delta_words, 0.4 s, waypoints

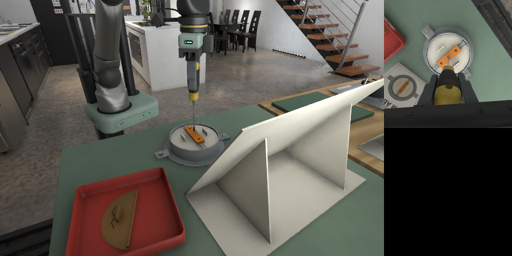R 4 178 517, 0 100 0, 20 0 98, 33. Base. Camera 388, 0 52 85, 100 1 0

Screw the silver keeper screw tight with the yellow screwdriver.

R right 1 ccw 54 close 10
